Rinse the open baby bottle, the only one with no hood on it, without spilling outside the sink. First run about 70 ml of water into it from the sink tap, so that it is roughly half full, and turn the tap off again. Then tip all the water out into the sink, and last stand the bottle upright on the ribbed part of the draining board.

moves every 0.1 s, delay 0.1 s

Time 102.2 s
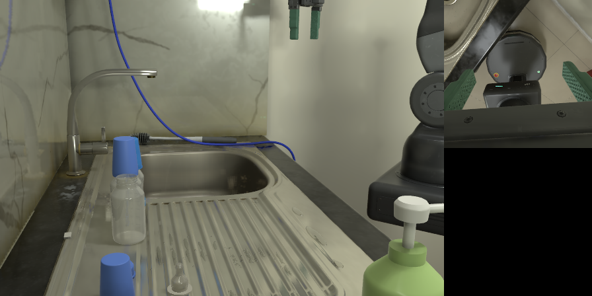C514 R553505569500600500557500582110e619427507

hold
R499501497
R496502492501500501496
R491505483502501502500
R486508474503502503495
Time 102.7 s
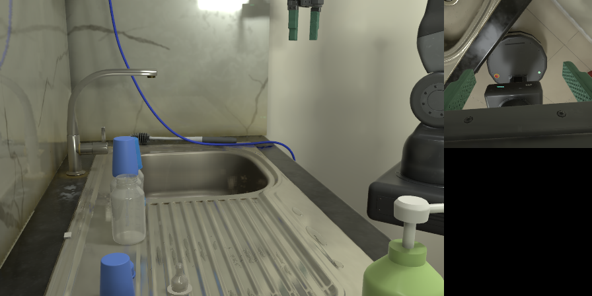C514 R552506566499600501558500582110e620427507

R482511466504502504500
R479512460505502505497
R477513457505503506500
R476514457504503506500
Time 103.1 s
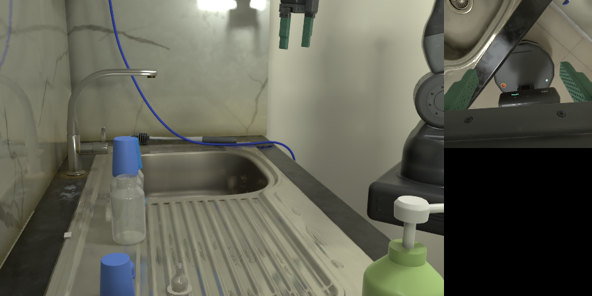C514 R544511551493599508560497580103e625427505

R476514457504503505500
R476514457504503505496
R476514456505502506500
R476513456505502506500
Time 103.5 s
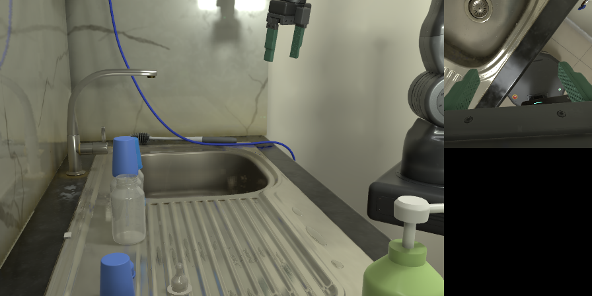C514 R533517532487598516564496576099e626427507

R476513457504503506500
R476514457504503505497
R476514457504502505500
R476514457504502506500
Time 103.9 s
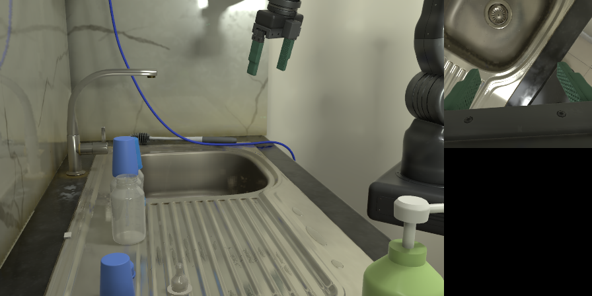C514 R523523512480595524568495573096e618427506

R476514457505503506500
R476513457505503505496
R476513457504502505500
R477513457504502505500
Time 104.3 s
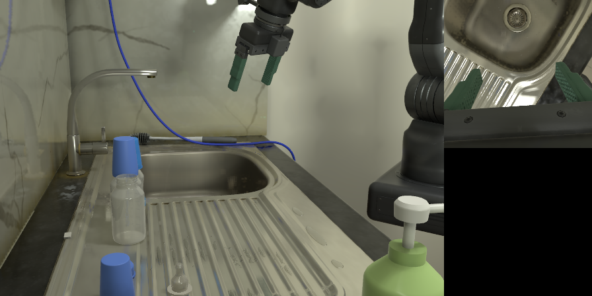C514 R513529493474591533571495570092e605428499

R477514457505503505500
R476514458505503506497
R477513458504502506500
R478512458504502505500
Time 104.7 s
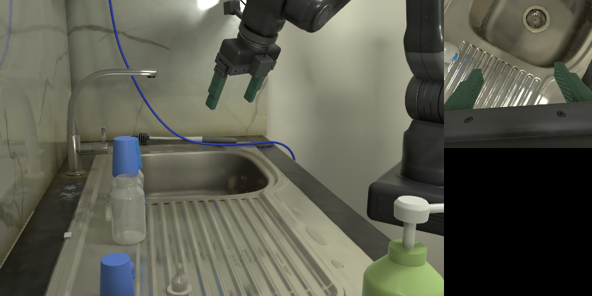C514 R502535474468586541574496567089e590433486

R478513458505502505500
R477513458505503505496
R477512458505503505500
R477512458505502506500
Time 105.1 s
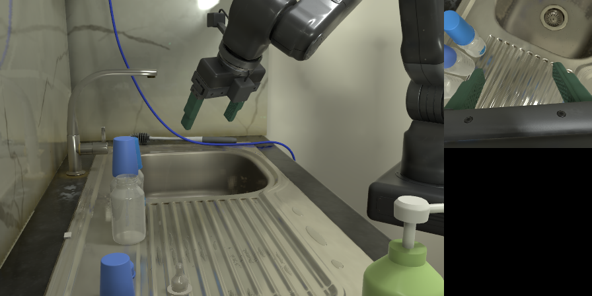C514 R491541452464579550578496563085e576445466

R477513458505502506500
R478513458504502505497
R478513458504502505500
R478512458505502505500
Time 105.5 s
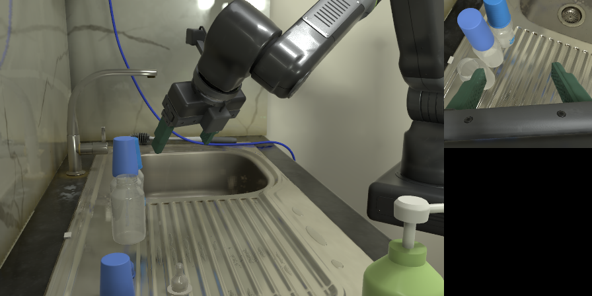C514 R482546435460573556580498560082e569456453

R479511461505502505500
R482510466504502505500
R486507475503502504500
R491505484502501502500
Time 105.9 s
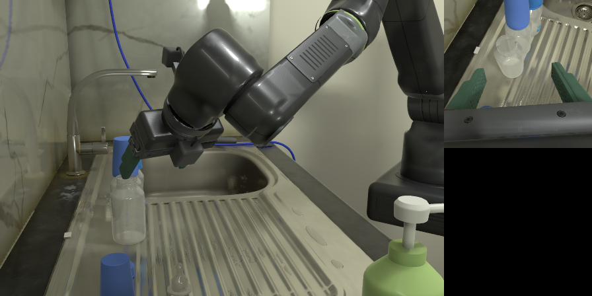C514 R473552418458565563583499556082e560478437

R496502492
R499500498
hold
R500499501500500501500
hold
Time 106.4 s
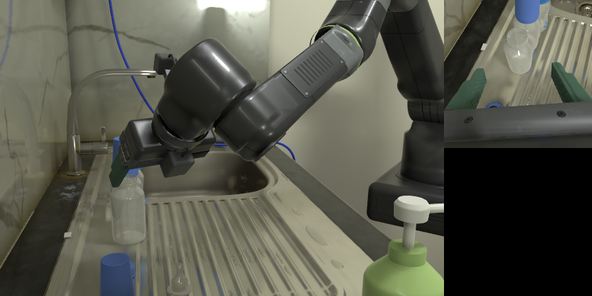C514 R472552415457565563583499556082e560481435

hold
R499501503
R498505506
R495510510
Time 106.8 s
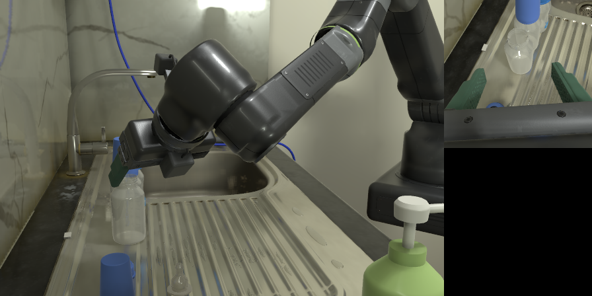C514 R471553416457564564583500556082e559481435

R491516515
R488521520
R487525524
R487524523
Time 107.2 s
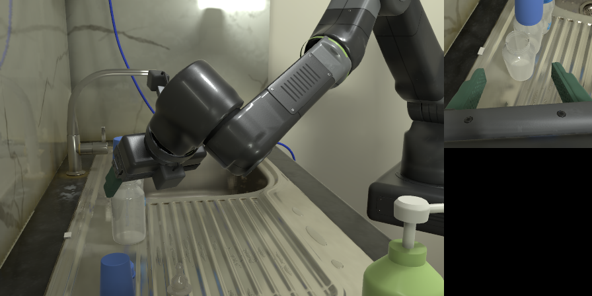C514 R467559422457564564583500556082e556482437

R488521521
R490517516
R493513513
R496508509
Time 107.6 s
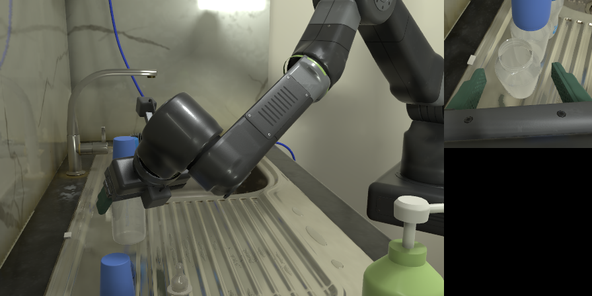C514 R461570431457564564583500556082e550486440

R498504506
R499501503
hold
R500499501500500500462
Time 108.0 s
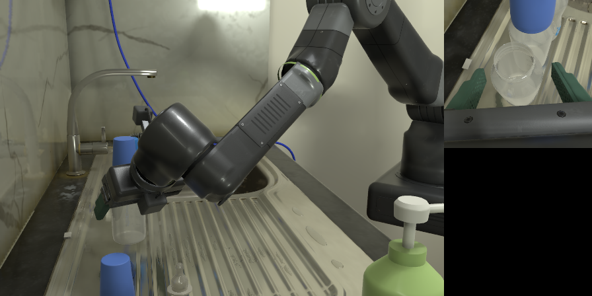C514 R460572433457564564583500556082e549487441

hold
hold
hold
hold
hold
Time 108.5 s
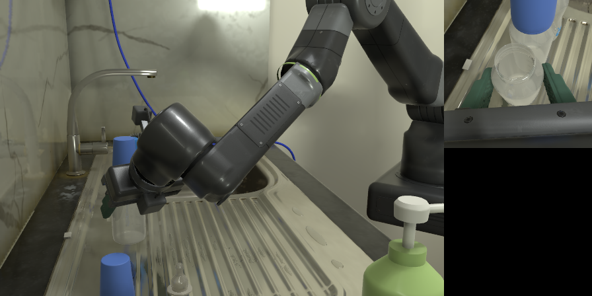C514 R460572433457564564583500556052e549487441

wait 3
R502496500500500500490
R503493500
R506487499
R509483500
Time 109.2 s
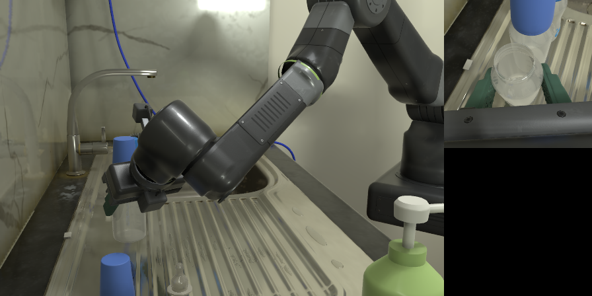C514 R461570433457564564583500556052e550485441

R512480501
R513481502
R512486502
R508491501
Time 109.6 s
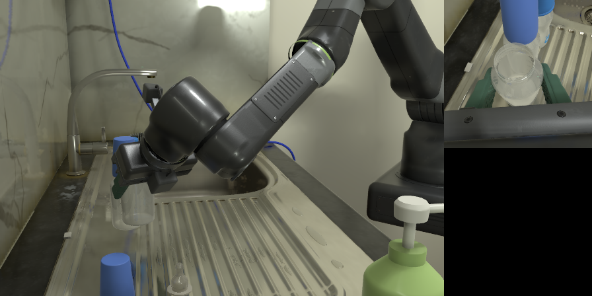C514 R465563433457564564583500556052e554479442

R504495501
hold
hold
hold
hold
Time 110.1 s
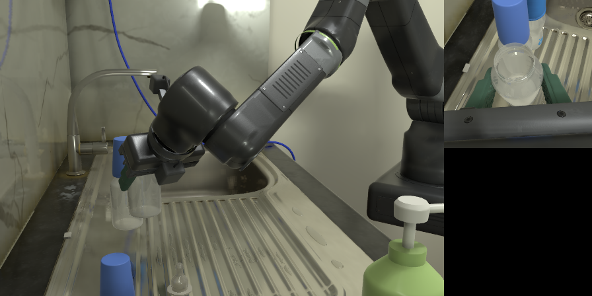C514 R467561433457564564583500556052e555477443

hold
R501499501
hold
R501499501
R501499501
hold
R502499502
R506498505
R511497510
R519496518
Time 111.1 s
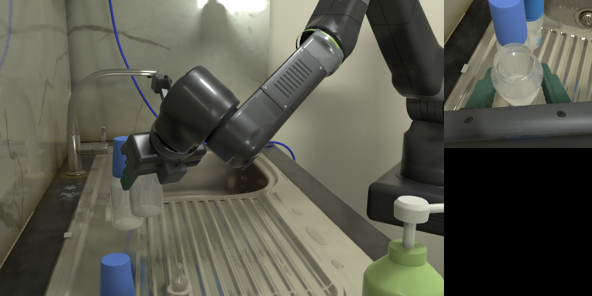C514 R468560434457564564583500556052e556475443

R525495526
R525494533500499500500
R520495539500498500500
R510497544500496500500
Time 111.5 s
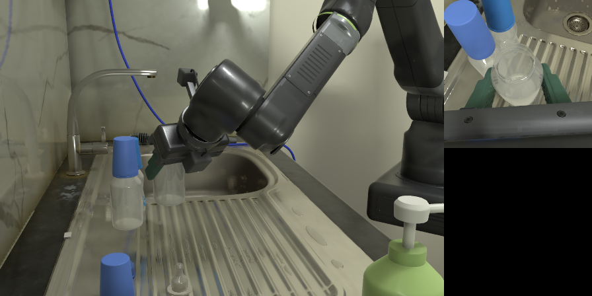C514 R477559444456564563582500557052e561465450

R500499548500495500500
R492501549500494500500
R488501550500493501500
R487501551500493501500
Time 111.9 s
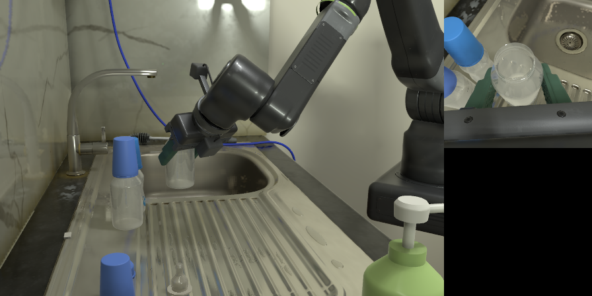C514 R478558465452564560578500563052e561456462

R487501551500493501500
R487501550500493501500
R488501550500493501500
R488500550500493501500
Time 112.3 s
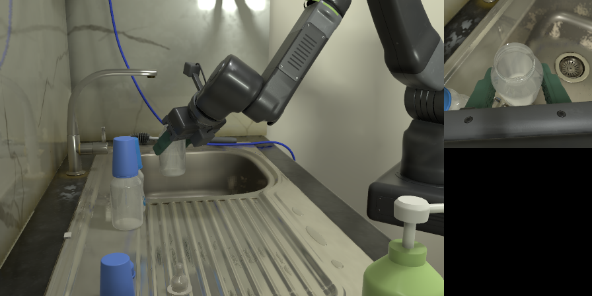C514 R471559489444563554570501572052e557451480

R488501550499493501500
R487502549500494501500
R487505548500494501500
R486512544500495501500
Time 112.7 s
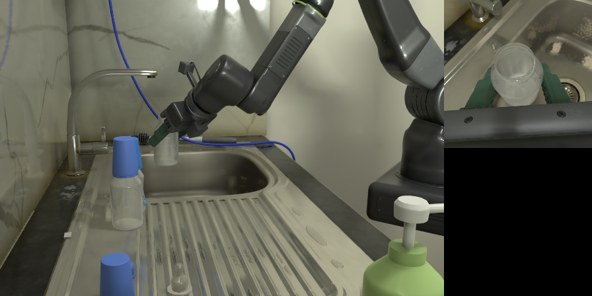C514 R465560509439563548563502578052e554450493

R485519540500497501500
R484528533500498501500
R487536526
R491542518
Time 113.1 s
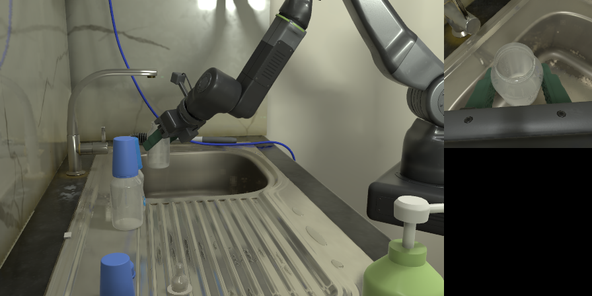C514 R457571527436562545559502581052e542460509

R495545510
R498547504
R500547501
R501542501
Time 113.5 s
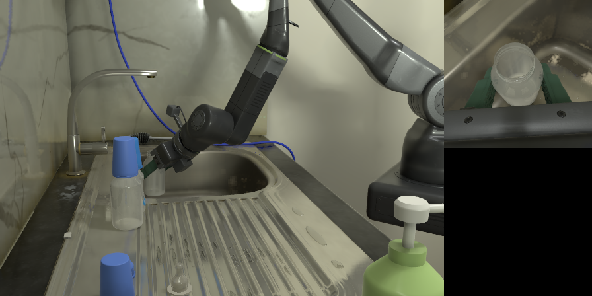C514 R455589531435562545559502581052e533471513

R502535500
R502526500
R501517500
R501509500
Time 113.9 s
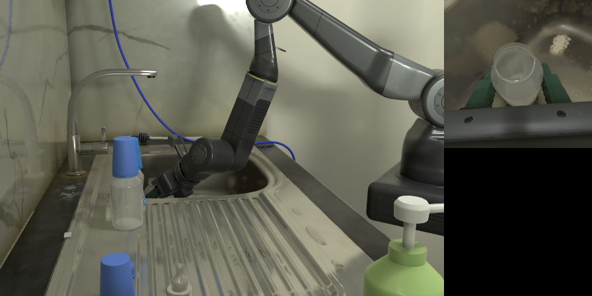C514 R455605531435562545559503581052e525484514

R502504500500500500522
hold
R501499500
hold
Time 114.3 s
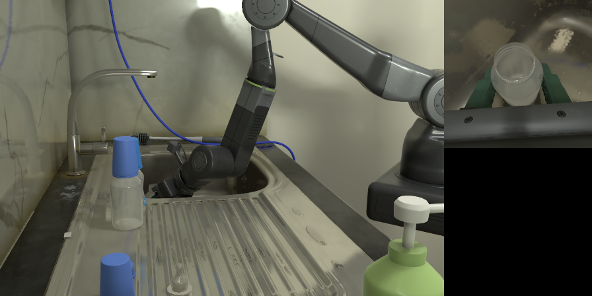C514 R455608531435562545559503581052e524486515

hold
hold
hold
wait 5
R502493499
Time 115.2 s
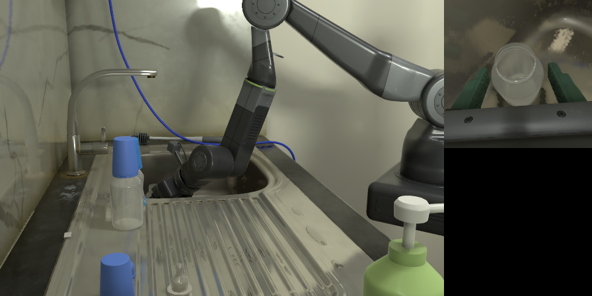C514 R455608531435562545559503581074e524486515

R502486498
R503475498
R503466498
R502457497
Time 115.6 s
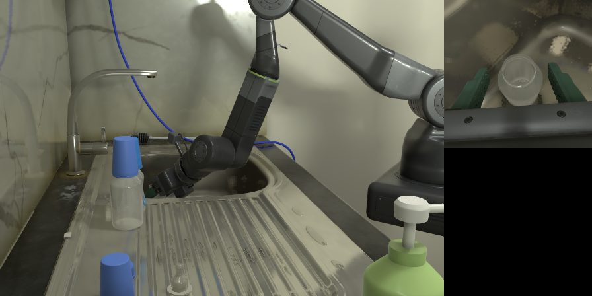C514 R456600531435562545559503581074e526481514

R500453495500500500491
R496452494500501500500
R491455493500503500480
R486460492500507500500
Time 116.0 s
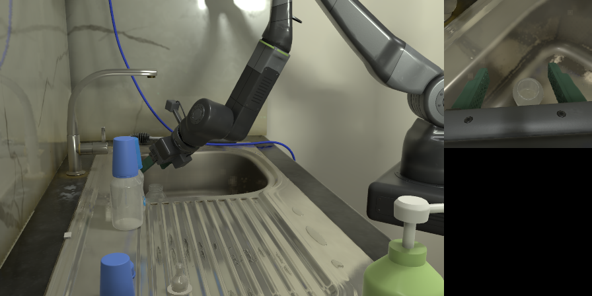C514 R453578528436562546560503580074e538464508

R482465492500511499469
R478470491500514499500
R476474491500516499489
R476477490500518499500
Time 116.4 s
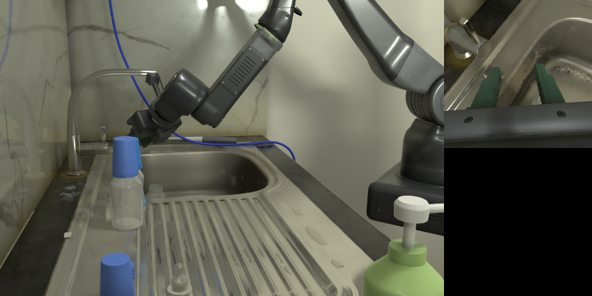C514 R444565524447563557574502567032e539464496

R477477490500518499500
R479479491501516498500
R482482492501513499500
R488487494500510500500
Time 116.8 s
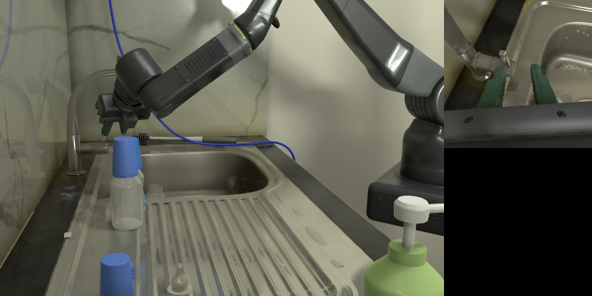C514 R435557520462564567587500550032e535470490

R493491497500506500500
R498495500
R500497500
hold
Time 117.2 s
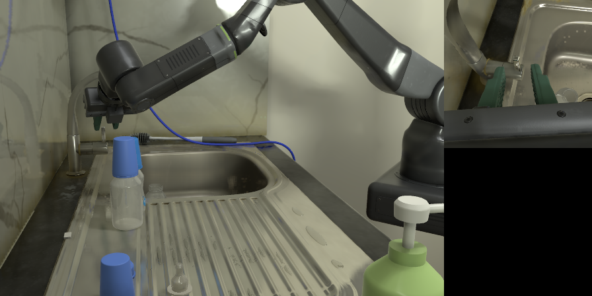C514 R432554519467564569590500543032e532475487

hold
R501501503
R500503505
R498506508
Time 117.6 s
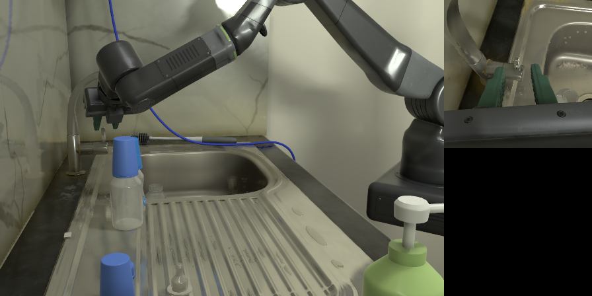C514 R432554519467564569590500543032e532475487

R496508511
R495510512
R496510511
R497506508
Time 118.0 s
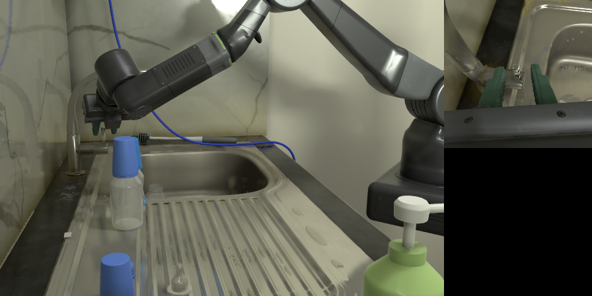C514 R429559524467564569590500543032e530478489

R499503506
R500501503
R501500501
hold
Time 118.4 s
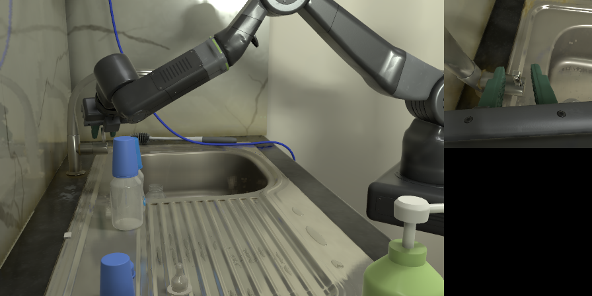C514 R428560526467564569590500543032e528480491

R502499500500500500468
hold
hold
hold
hold
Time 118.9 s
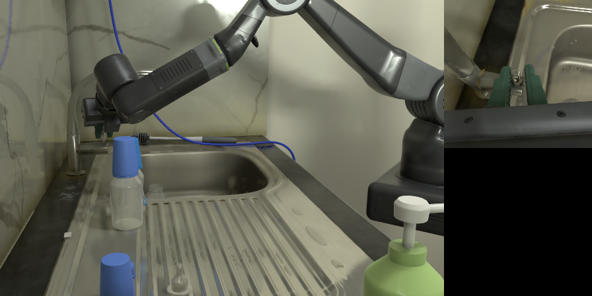C514 R428560526467564569590500543011e528480490

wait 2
R502499505
R501500509
R500501514
R499503518
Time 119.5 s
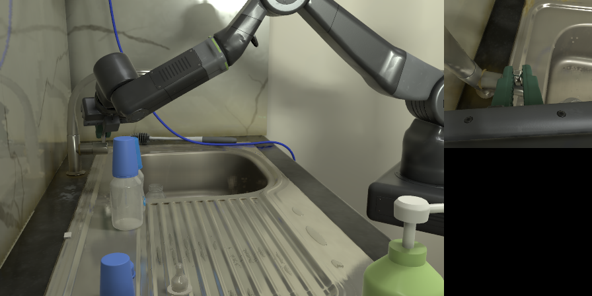C514 R428561526467565568590501543011e528480491

R499505521
R500506519
R501505514
hold
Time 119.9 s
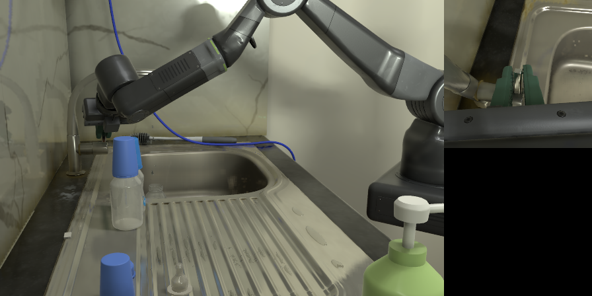C514 R427562531466565568591503542012e527481493

R502502508
R502502507
hold
hold
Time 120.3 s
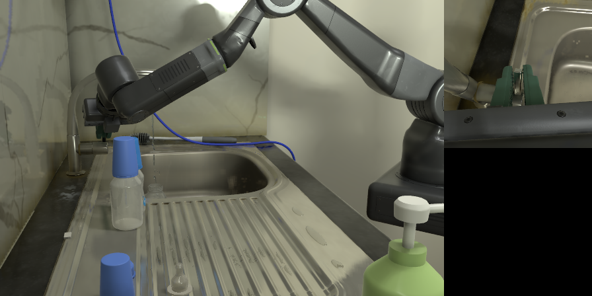C514 R427562531466565568591503542012e527481494

hold
hold
hold
hold
